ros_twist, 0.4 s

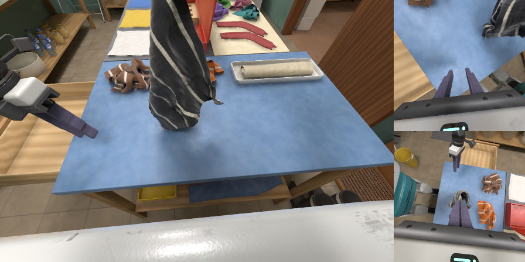R 451 -7 1175, 0 39 -92, 100 1 1, 2. L 405 269 892, 1 -32 -95, -32 -90 30, 39. Base. Head -5 56. Camera 141 -6 1251, 56 -5 -83, -9 -100 0

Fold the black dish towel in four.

right_twist: {linear: {x: -0.010, y: 0.003, z: 0.028}, angular: {x: 0.14, y: 0.00, z: 0.01}}
right_gripper: {position: 0.001}
left_twist: {linear: {x: 0.006, y: -0.009, z: -0.001}, angular: {x: -0.19, y: -0.28, z: -0.48}}
left_gripper: {position: 0.039}
cmd_vel: {linear: {x: 0.000, y: 0.000}, angular: {z: 0.000}}
head: {pan: 0.00, tilt: 0.00}
